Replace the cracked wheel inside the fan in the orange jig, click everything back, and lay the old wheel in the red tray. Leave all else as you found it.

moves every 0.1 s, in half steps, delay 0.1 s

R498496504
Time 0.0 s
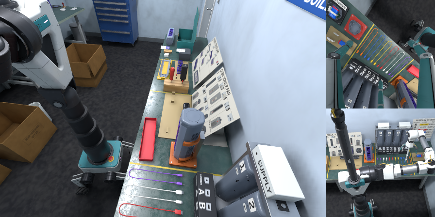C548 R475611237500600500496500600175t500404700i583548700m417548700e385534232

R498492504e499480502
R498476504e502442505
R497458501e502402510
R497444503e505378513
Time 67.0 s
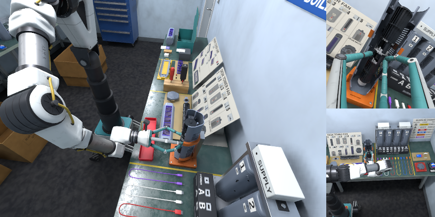C548 R529651332600501491491500400031t500467698i509515696m502515692e425572308

R442488506
R432484509
R426482508
R423482509
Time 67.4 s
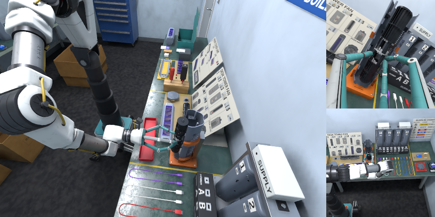C548 R520649333600501491491500400031t500467698i509515696m502515692e420570306

R426482508
R441486508
R458490505
R479492503
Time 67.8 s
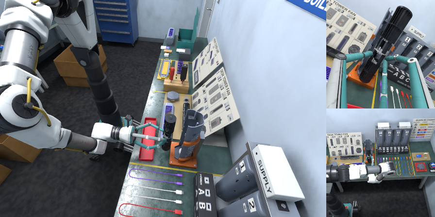C548 R508647334600501491491500400031t500467698i509515696m502515692e414568304

hold
hold
R497498503
hold
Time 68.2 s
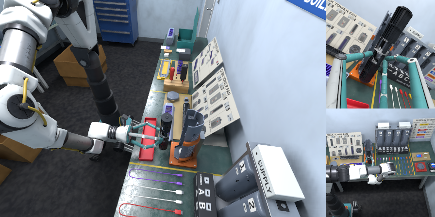C548 R506646334600501491491500400031t500467698i509515696m502515692e413567303

hold
R498496505504502502500
R496494509506506505500
R496492514513512510500
R496490518518518517500
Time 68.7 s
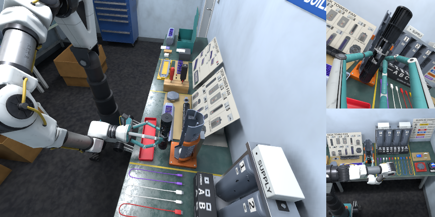C548 R505646334599503489489502401031t500467698i509515696m502515692e413567303

R495488524523522522500
R495488526527526523500
R495488526527526523500
R495488526529526524500
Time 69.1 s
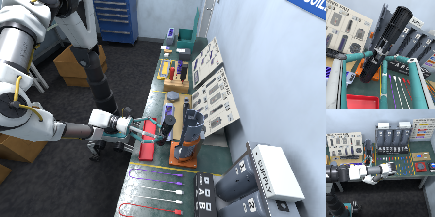C548 R505646337596516478476514404031t500467698i509515696m502515692e411565302

R496486527528526526500
R496486527528526526500
R496486527528526526500
R497486525527526523500
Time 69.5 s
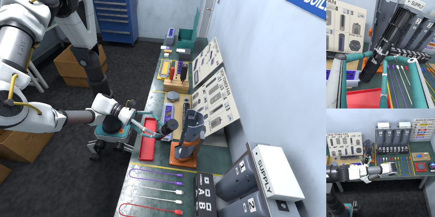C548 R504646340588535468459524412031t500467698i509515696m502515692e410563302

R498486523527526523500
R498488523528526526500
R498488523528528526500
R497488525528528526500
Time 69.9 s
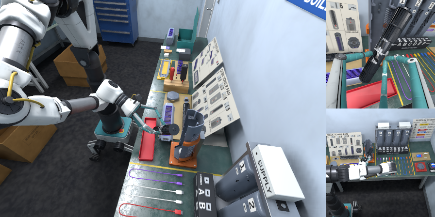C548 R503645343577552463443530424031t500467698i509515696m502515692e412563302

R497492525528526526500
R498494523528526526500
R501500522529526524500
R503504523529526524500
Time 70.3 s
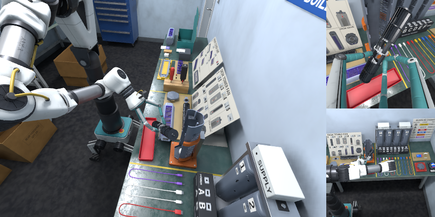C548 R502645346564567462429532437031t500467698i509515696m502515692e415562302

R505510522526526525500
R507514523526526525500
R507518523528526526500
R507522523528528526500
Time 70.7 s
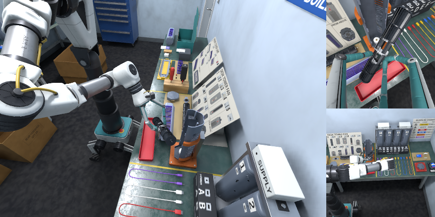C548 R502648350548580465417530453031t500467698i509515696m502515692e421562303

R507522523528528526500
R507524523528526526500
R508524521528526526500
R508524521529526524500
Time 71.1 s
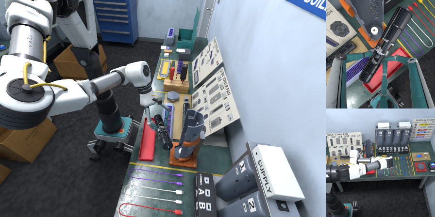C548 R502654354528592474406522474031t500467698i509515696m502515692e426561305

R509524519529526524500
R509524519529526524500
R507524519528526526500
R507522519525524522500
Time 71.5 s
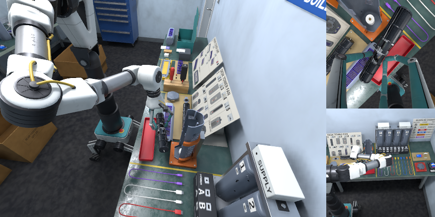C548 R503659358512598487401511491031t500467698i509515696m502515692e431561306

R506518516520520518500
R503512512514514513500
R501504507
hold
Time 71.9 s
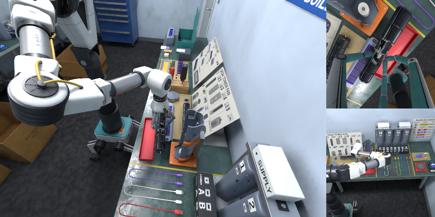C548 R503662361501600498400501503031t500467698i509515696m502515692e434562308

hold
hold
R489502504
R477508507
R454518510
